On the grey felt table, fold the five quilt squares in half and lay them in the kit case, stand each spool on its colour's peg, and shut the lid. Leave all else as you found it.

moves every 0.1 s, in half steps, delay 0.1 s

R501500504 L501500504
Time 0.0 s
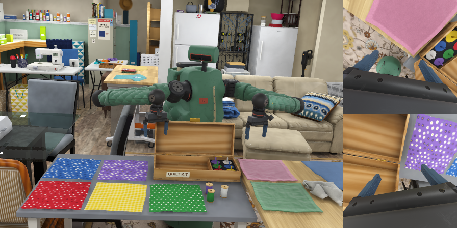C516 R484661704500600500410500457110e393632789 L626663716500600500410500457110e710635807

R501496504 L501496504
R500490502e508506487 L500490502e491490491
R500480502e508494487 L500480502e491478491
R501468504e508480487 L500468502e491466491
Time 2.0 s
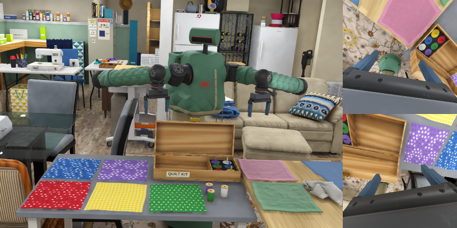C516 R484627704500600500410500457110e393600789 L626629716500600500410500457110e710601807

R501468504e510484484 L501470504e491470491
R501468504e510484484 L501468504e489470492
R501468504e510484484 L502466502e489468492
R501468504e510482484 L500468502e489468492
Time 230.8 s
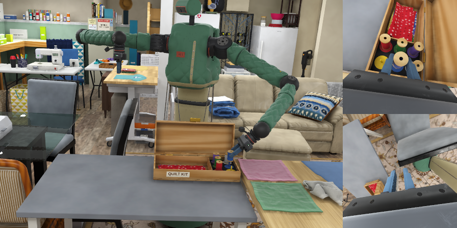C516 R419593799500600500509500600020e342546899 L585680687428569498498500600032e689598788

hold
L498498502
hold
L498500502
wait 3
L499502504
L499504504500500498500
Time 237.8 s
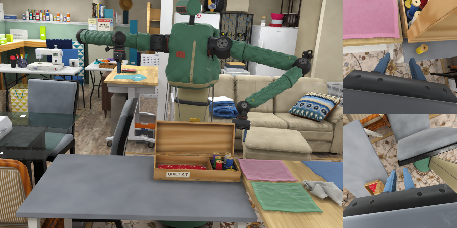C516 R419593799500600500509500600020e342546898 L606679743487579440402501522052e715577818

L435534512488480502500e457588456
L424538504488482502500
L423542500488482502500
L429540497488484500500
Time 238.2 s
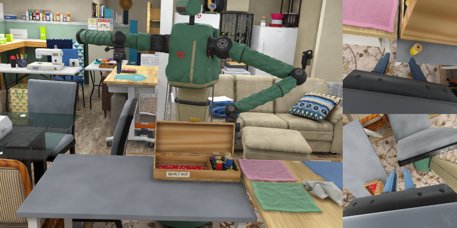C516 R419593799500600500509500600020e342546898 L592686745495574432400500507052e705597810

L439540497490486500500
L450540493494490501500
L468540491
L478540487e469530482
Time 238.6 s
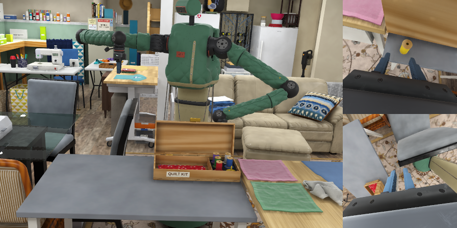C516 R419593799500600500508500600020e342546899 L580694743501570428400500498052e695612805

L489530492
L495520493
hold
hold
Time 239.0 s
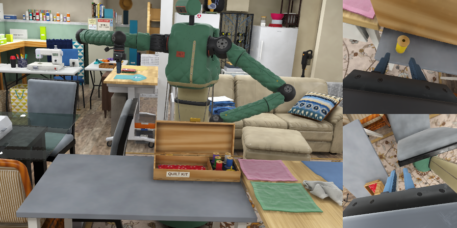C516 R419593799500600500509500600020e342546899 L578699741501570428400500498052e692615804

hold
L502502500
L501502496
L501502494
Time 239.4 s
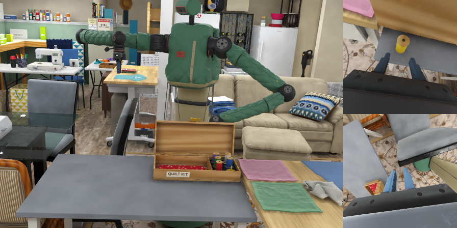C516 R419593799500600500509500600020e342546899 L578699741501570428400500498052e692615804

L501504492
L500504490
L500504490
L502502490498498500500
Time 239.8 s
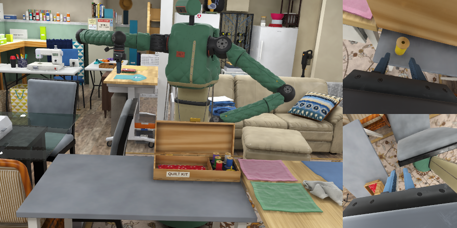C516 R419593799500600500509500600020e342546899 L578700738501570428400500498052e691615804

L502502490
L502504490
L502504490
L502502490
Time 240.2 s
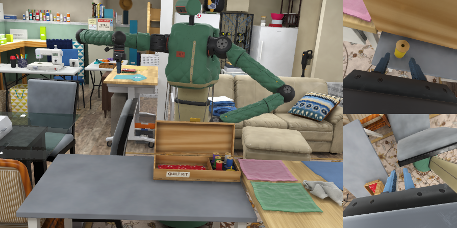C516 R419593799500600500509500600020e342546899 L578700736502569428400500497052e691616803

L500500490
L500502490
L502502490
L502502490
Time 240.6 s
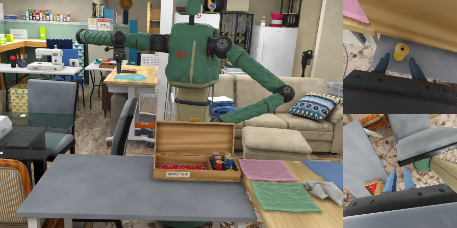C516 R419593799500600500509500600020e342546899 L578700733502569428400500497052e690616803

L502500490
L500500490
L502500490
L500502490
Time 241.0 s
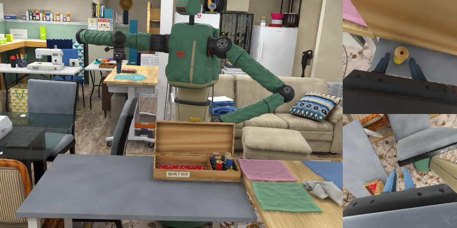C516 R419593799500600500509500600020e342546899 L578700731502569428400500497052e690616802

L502502490
L500502490
L501500492e494494487
L501500494
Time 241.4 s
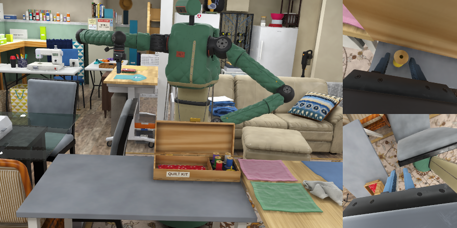C516 R419593799500600500509500600020e342546899 L578700728502569428400500498052e689615801

hold
L502502500
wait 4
L502504500
hold
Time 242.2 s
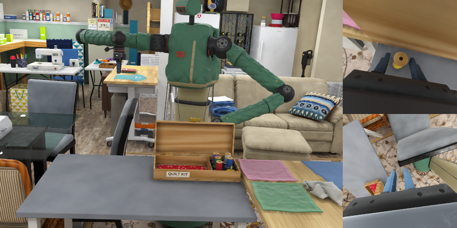C516 R419593799500600500509500600020e342546899 L578700728502569428400500497052e689615800

hold
hold
L500500502500500500496
hold
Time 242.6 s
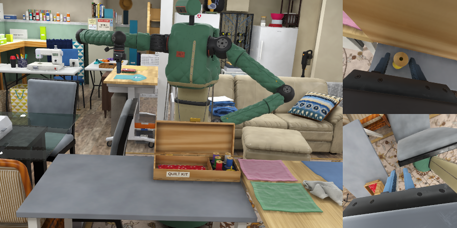C516 R419593799500600500509500600020e342546899 L578701728502569428400500497049e689615800

L500500502500500500496
L502502502
L502502502500500500496
hold
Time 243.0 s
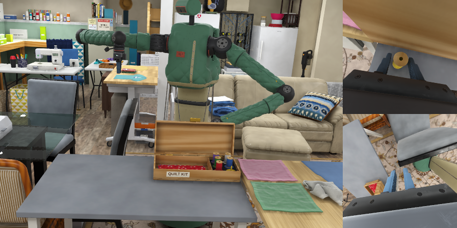C516 R419593799500600500509500600020e342546899 L578701728502569428400500497041e689615801

L500500502500500500496
hold
L500502502500500500496
hold
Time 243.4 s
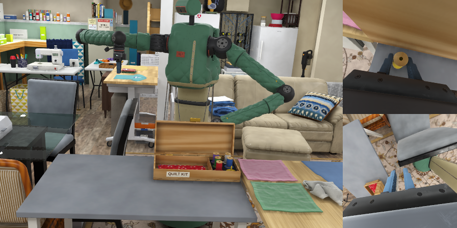C516 R419593799500600500509500600020e342546899 L578701728502569428400500497033e689615800

L502502502500500500496
hold
L502502500500500500496
hold
L500502500500500500505
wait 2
L503502504
L501500506
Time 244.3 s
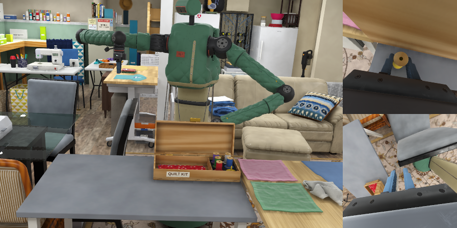C516 R419593799500600500509500600020e342546899 L578701728502569428400500497032e689615800

L501500508
L502500512
L502502514
L500502514
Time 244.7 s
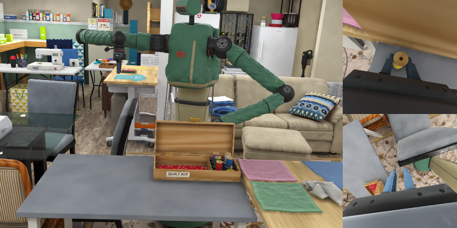C516 R419593799500600500509500600020e342546899 L578700729502569428400500498032e690615801

L500500514
L500500514
L502500512
L502502510
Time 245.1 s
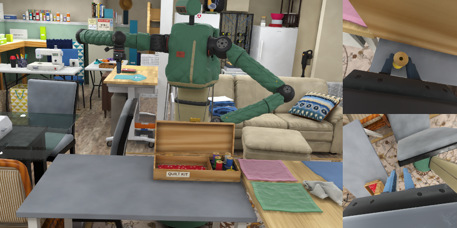C516 R419593799500600500509500600020e342546899 L578700732502569428400500498032e690615802

L501502508
hold
hold
hold
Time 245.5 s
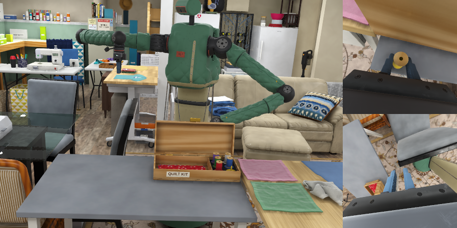C516 R419593799500600500509500600020e342546899 L578701733502569428400500498032e690615802

L503494504
L505484507
L508470513
L511458517
L515452520
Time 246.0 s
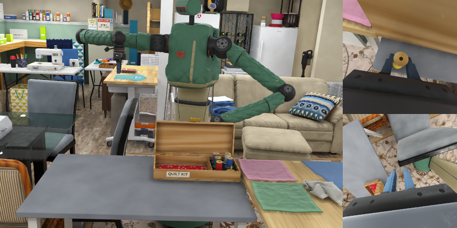C516 R419593799500600500509500600020e342546899 L579696735502569428400500498032e693612803

L519452519e524462500
L529454520502504500500
L543458518504508499500
L558464519508512501500
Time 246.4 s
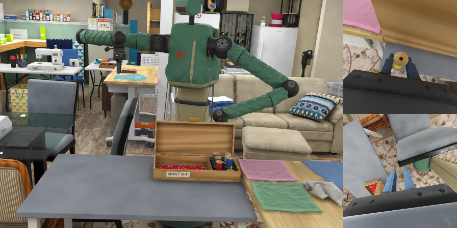C516 R419593799500600500509500600020e342546899 L584686738501570429400501499032e700602806

L568468520510516500500
L577468516512518498500
L577472513512520498500
L567478504512522498500
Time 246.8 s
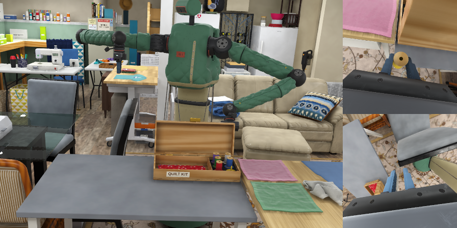C516 R419593799500600500509500600020e342546899 L598679742494575434401501511032e712583814

L556482493510524498500
L537486478508528499500
L523492466508532497500
L516496457505536495500
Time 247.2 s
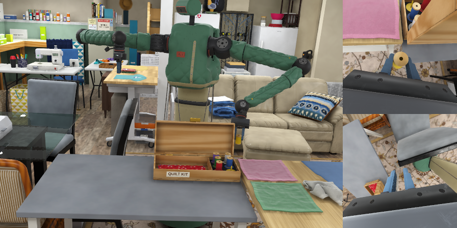C516 R419593799500600500509500600020e342546898 L608675739483580442404501529032e717570820

L511496452503536495500
L509496452504536497500
L507496454506536497500
L507496454506536497500
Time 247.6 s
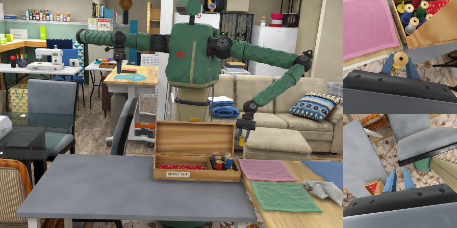C516 R420593799500600500509500600020e342546898 L611674729471582451415502553032e717568819

L507496452504536497500
L509498452503536495500
L509498454505536495500
L505498455505536495500
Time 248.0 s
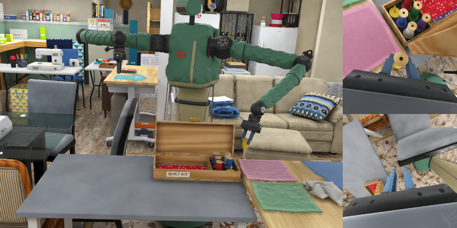C516 R420593799500600500509500600020e342546899 L613674718462585462431502573032e715570815

L499496454504536497500e478518461
L490496451502534500500
L478496447499530504500
L466500447497528509500
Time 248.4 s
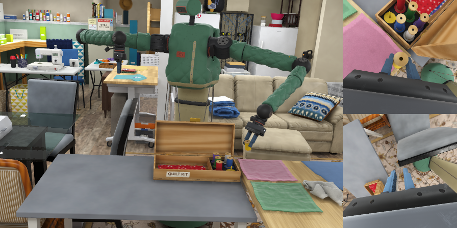C516 R420593799500600500509500600020e342546899 L612673707455586475451500587032e710574808

L455498442496526513500
L448498439496524513500
L448498441496524513500
L448498441496524513500
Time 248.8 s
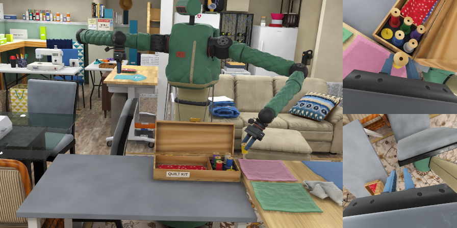C516 R420593799500600500509500600020e342546899 L603673695444581482468499595032e702583798

L448498441496524513500e443546444
L448500441494524513500e436548441
L451498443494524513500e432548442
L454502450496522515500e431550446
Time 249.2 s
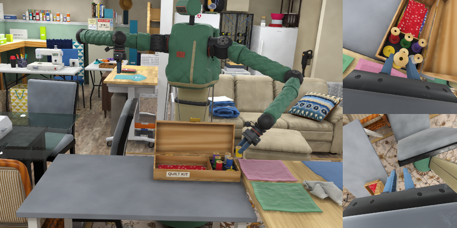C516 R420593799500600500509500600020e342546899 L593673682434575491486499599032e691592788

L461506459496520513500e436544451
L473514472497512507500
L483516482
L493520493
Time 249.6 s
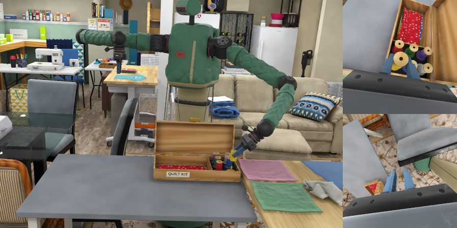C516 R419593799500600500509500600020e342546899 L585675674428570498498500600032e682599782

L500524500
L502520502
L500512502
hold
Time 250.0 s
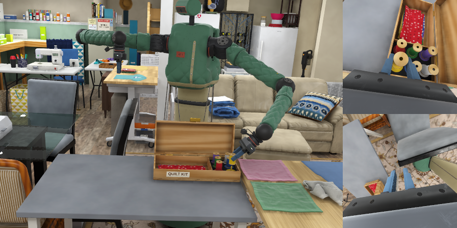C516 R419593799500600500509500600020e342546899 L585679673428570498497500600032e681601781

hold
hold
L500500502500502500500
hold
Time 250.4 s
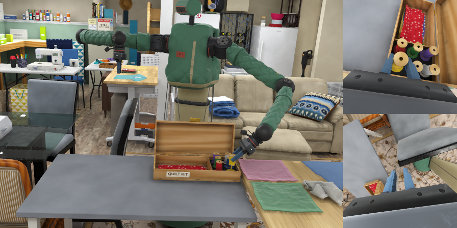C516 R419593799500600500509500600020e342546899 L585679673428570498498500600032e681601781

hold
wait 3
L499498504
hold
hold
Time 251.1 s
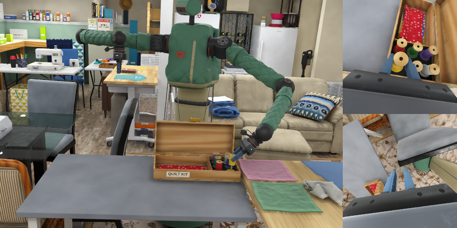C516 R419593799500600500509500600020e342546899 L585679673428570498498500600032e681601781

hold
L498502502
L498504502
L498508502
L500510502
L500510502
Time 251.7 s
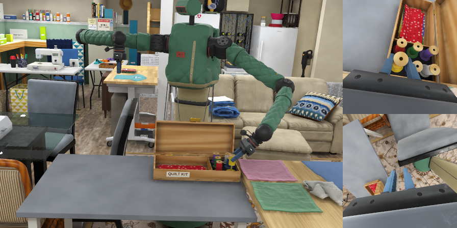C516 R419593799500600500509500600020e342546899 L585680673428570498498500600032e680602781

L500510502
L499510504
L499510504
L500510502500498500500
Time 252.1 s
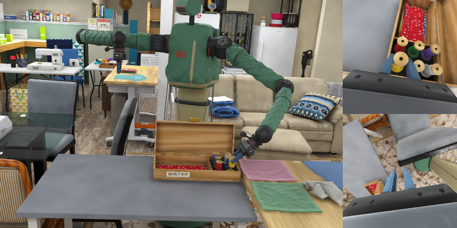C516 R419593799500600500509500600020e342546899 L585682674428570498498500600032e679603781

L500510502
L500510502
L500510502
L500512502
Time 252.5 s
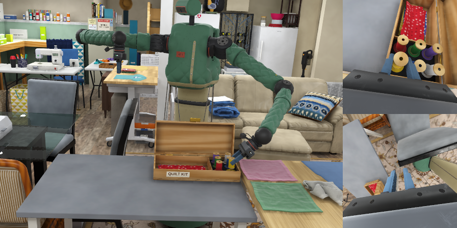C516 R419593799500600500509500600020e342546899 L584684673428570498497500600032e679604781

L500512502
L500510502
L500510502
L501510504
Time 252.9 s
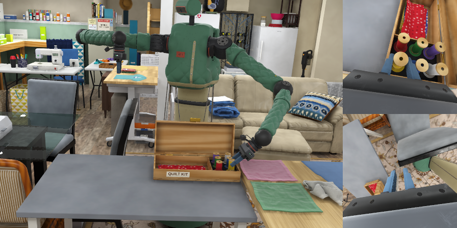C516 R419593799500600500509500600020e342546899 L585687673428570498497500600032e678605781

L499512504
L498510502e481506485
L498512502e482504487
L500510502
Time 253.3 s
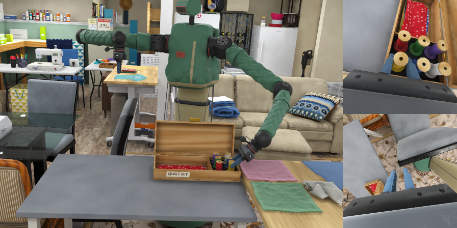C516 R419593799500600500509500600020e342546899 L584689673428570498497500600032e677606781

hold
L500500502
hold
hold
